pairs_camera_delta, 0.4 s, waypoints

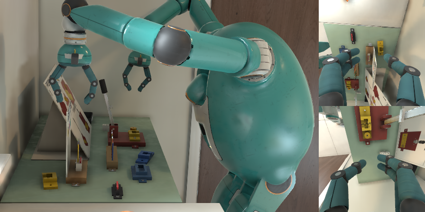R -98 -75 1964, -18 96 22, -98 -15 -14, 25, tips 0 -22 145, 12 20 147, -12 20 147. L -233 -23 1343, -6 97 23, -99 -3 -14, 56, tips 0 37 145, 12 -36 146, -12 -36 146. Base. Camera 566, 5 -97 -22

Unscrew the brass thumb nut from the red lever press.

R: position x=-2 y=+26 z=+16 rotation rx=-7.3 ry=+31.9 rz=+5.5 grip=+1 thumb thumb_x=+0 thumb_y=+0 thumb_z=+0 index index_x=+0 index_y=+0 index_z=+0 middle middle_x=+0 middle_y=+0 middle_z=+0 | L: position x=+0 y=+0 z=+1 rotation rx=-0.1 ry=+0.2 rz=+0.1 grip=+1 thumb thumb_x=+0 thumb_y=+0 thumb_z=+0 index index_x=+0 index_y=+0 index_z=+0 middle middle_x=+0 middle_y=+0 middle_z=+0 | base forward=+0 left=+0 turn_left=+0.0
